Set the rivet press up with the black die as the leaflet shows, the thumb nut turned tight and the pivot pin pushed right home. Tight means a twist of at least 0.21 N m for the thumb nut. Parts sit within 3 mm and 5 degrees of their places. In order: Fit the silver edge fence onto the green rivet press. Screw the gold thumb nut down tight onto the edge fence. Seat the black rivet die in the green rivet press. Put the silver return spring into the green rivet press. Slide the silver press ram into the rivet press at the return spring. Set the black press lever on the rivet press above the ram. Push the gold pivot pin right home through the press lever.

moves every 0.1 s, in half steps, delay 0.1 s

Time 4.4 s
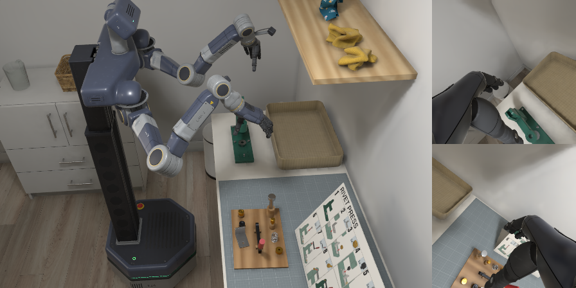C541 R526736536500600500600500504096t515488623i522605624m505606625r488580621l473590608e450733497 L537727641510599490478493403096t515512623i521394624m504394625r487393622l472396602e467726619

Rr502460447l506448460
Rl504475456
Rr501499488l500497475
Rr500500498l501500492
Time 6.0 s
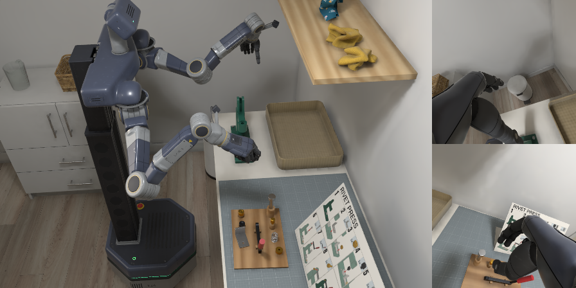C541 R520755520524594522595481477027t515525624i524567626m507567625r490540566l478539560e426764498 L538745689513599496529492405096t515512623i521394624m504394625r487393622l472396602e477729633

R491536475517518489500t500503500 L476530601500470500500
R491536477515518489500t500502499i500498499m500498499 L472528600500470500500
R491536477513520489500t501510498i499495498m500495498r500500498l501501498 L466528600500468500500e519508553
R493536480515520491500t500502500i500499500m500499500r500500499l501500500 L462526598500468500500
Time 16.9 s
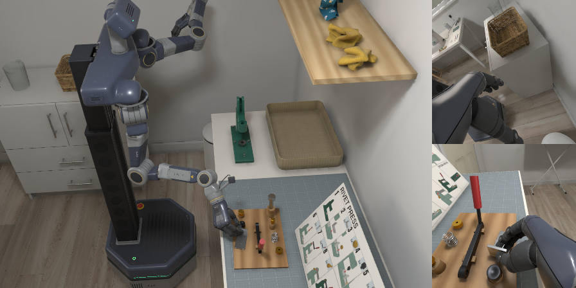C541 R513828499563577487480500402001t515538624i524554625m506554625r490540559l479540553e413804558 L449767792505599513597493521096t515512623i521394624m504394625r487393622l472396602e470734715

R498458500l500501498
R496440508500498500500
R491430521i498490496r500501499l500501499
R485436551502498498500
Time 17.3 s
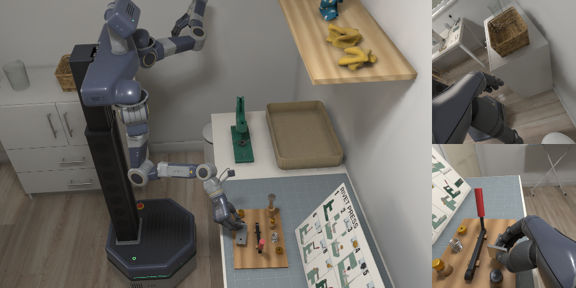C541 R512816501563577488481500402001t515539624i524555625m506554625r490541557l478541551e414803556 L449767792505599513597493521096t515512623i521394624m504394625r487393622l472396602e470734715

R479452577502496498500
R478472591500496498500r500501499l500501500
R478488597500496498500
R480498599500496498500e469492574
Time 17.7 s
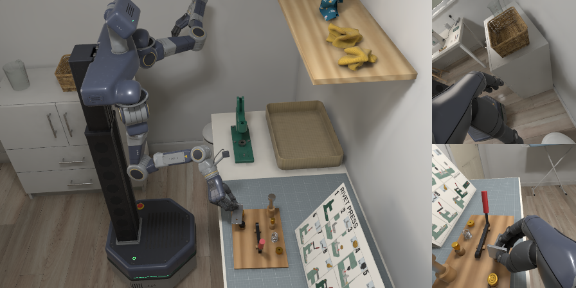C541 R508809520564576490484501401001t515539624i524555625m506554625r490542556l478542551e409803568 L449767792505599513597493521096t515512623i521394624m504394625r487393622l472396602e470734715

R482502599502496498500
R486502597502496500500
R490502600502496502500
R492500598502496502500e492498502
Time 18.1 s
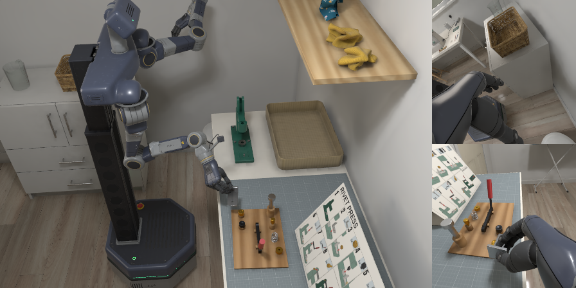C541 R505810543564576493487502401001t515539624i524555625m506554625r490542556l478542551e403801578 L449767792505599513597493521096t515512623i521394624m504394625r487393622l472396602e470734715

R494498600504496502500e504502492
R498498600504496504500e518504493
R498500598502496504500e517498523
R500500598502496504500e507488557
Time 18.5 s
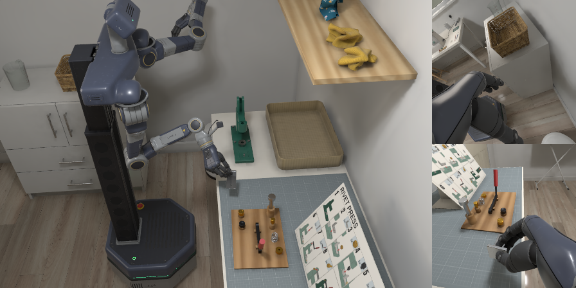C541 R505810565563578496489503401001t515539624i524555625m506554625r490542556l478542551e405801580 L449767792505599513597493521096t515512623i521394624m504394625r487393622l472396602e470734715

R502498600502496502500e502480572
R500496600500494500500e500476568
R500498600500494500500e498476560
R500502598500494500500e503476554
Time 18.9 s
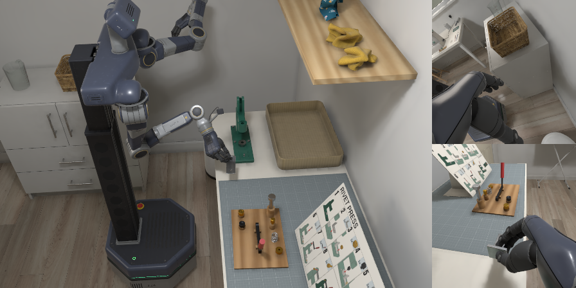C541 R505809588562579498493503400001t515539624i524555625m506554625r490542556l478542551e405796595 L449767792505599513597493521096t515512623i521394624m504394625r487393622l472396602e470734715

R502504598498494498500
R504506598498492498500
R506508597498492498500
R513512585498494496500
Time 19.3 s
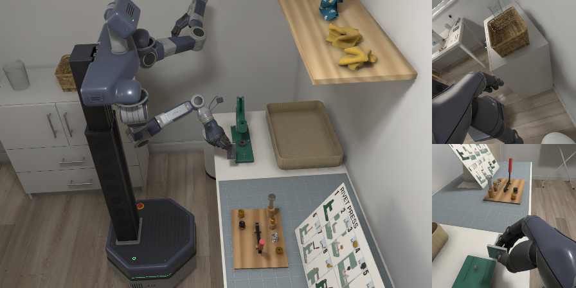C541 R506811610562578500498501400001t515539624i524555625m506554625r490542556l478542551e406790606 L449767792505599513597493521096t515512623i521394624m504394625r487393622l472396602e470734715

R520516569498496496500
R523518543498496498500
R523514521
R512508507
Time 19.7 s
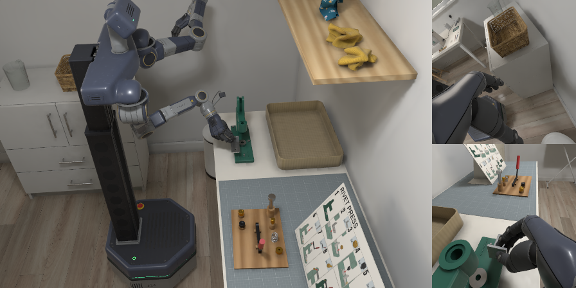C541 R512815622564577499500500400001t515539624i524555625m506554625r490542556l478542551e411786612 L449767792505599513597493521096t515512623i521394624m504394625r487393622l472396602e470734715

hold
R496498498
Re504504494
R498498498
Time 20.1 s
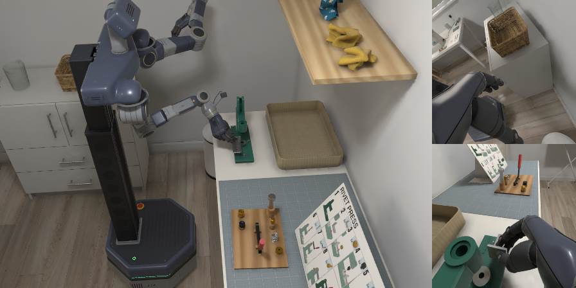C541 R512815622564577500500500400001t515539624i524555625m506554625r490542556l478542551e412787611 L449767792505599513597493521096t515512623i521394624m504394625r487393622l472396602e470734715

hold
R500500498
R512504499500498500500e505490512
R524510497e513482523
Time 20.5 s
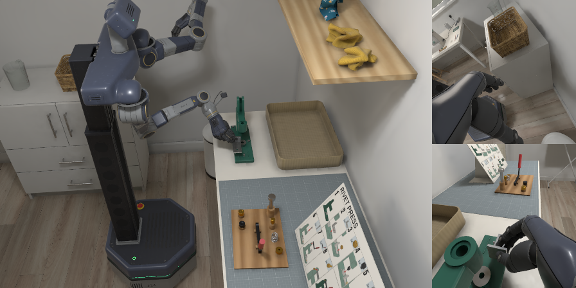C541 R514816622564577500501500400001t515539624i524555625m506554625r490542556l478542551e412786612 L449767792505599513597493521096t515512623i521394624m504394625r487393622l472396602e470734715

R530512498498500500500
R530512498498500500500
R520512497
R508510496
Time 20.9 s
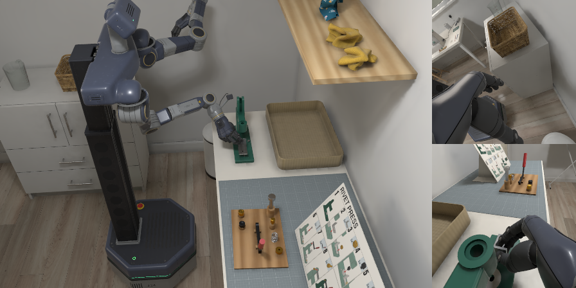C541 R520819622563577500501499400001t515539624i524555625m506554625r490542556l478542551e417784615 L449767792505599513597493521096t515512623i521394624m504394625r487393622l472396602e470734715

R500510498
R498510498e500494506
R498510498e499490510
R498510502e500492508
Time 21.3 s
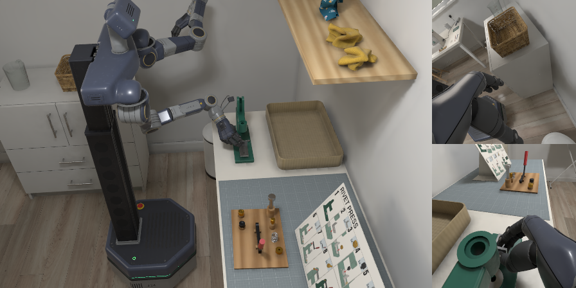C541 R520822622564577500501499400001t515539624i524555625m506554625r490542556l478542551e417783616 L449767792505599513597493521096t515512623i521394624m504394625r487393622l472396602e470734715

R496506500e502496504
Re502498502
hold
hold
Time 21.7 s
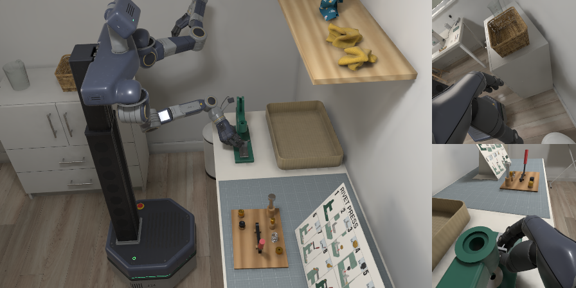C541 R520823622564577500501499400001t515539624i524555625m506554625r490542556l478542551e417782616 L449767792505599513597493521096t515512623i521394624m504394625r487393622l472396602e470734715

R498496492514498503500
R499496486526498504500
R501498488518498501500
R502500494506500500500
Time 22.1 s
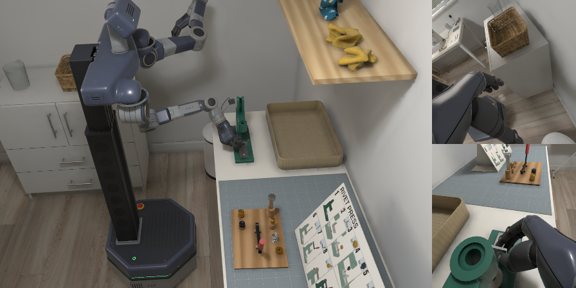C541 R521823621562578510502511401001t515539624i524555625m506554625r490542556l478542551e414783616 L449767792505599513597493521096t515512623i521394624m504394625r487393622l472396602e470734715

R498502498
R494502498
R492500496
R492498496
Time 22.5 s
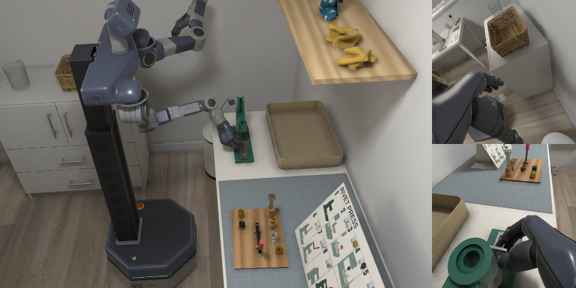C541 R520823621562578510502511401001t515539624i524554625m506554625r490542556l478542551e414783616 L449767792505599513597493521096t515512623i521394624m504394625r487393622l472396602e470734715

R496500498
R500500500
R502504502
R500508504
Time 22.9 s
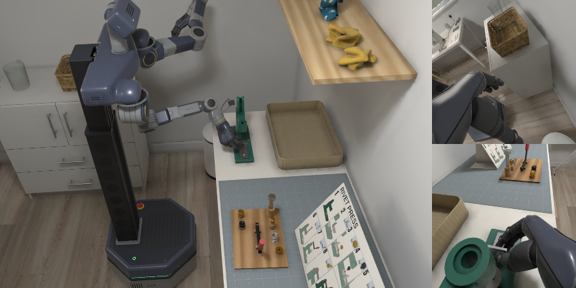C541 R520824621562578510502511401001t515539624i524554625m506554625r490542556l478542551e415783616 L449767792505599513597493521096t515512623i521394624m504394625r487393622l472396602e470734715

R498510506
R498512506
hold
hold
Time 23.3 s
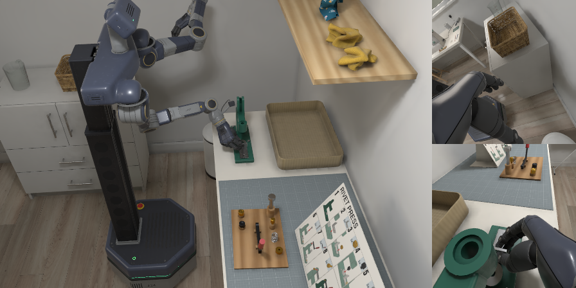C541 R520826622562578509501511401001t515538624i524553625m506555625r490542556l478542551e415783616 L449767792505599513597493521096t515512623i521394624m504394625r487393622l472396602e470734715

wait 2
Rt502514495i498494498m500492497
Rt501505499i499498500m500497499
Rt500499500i500501500m500501500
Rt500498500i501502500m499502500
Rt500497499i501503499m500503499
